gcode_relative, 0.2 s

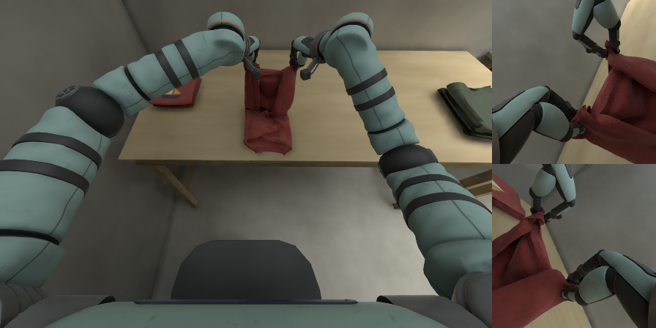R 686 -152 196, 41 0 -91, 82 45 36, 1, tips 13 29 105, 18 43 106, 4 42 105. L 691 -15 195, 40 0 -91, -81 46 -36, 0, tips 12 -31 104, 18 -41 105, 4 -41 104. Base. Head 0 50. Camera 164 0 496, 48 0 -87, 0 -100 0

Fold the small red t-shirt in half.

T1 G91 G1 X-16.6 Y0.7 Z-11.0 A0.0 B-2.9 C0.0 S0.0
T2 G91 G1 X-16.8 Y0.2 Z-11.9 A0.0 B-3.0 C0.0 S0.0
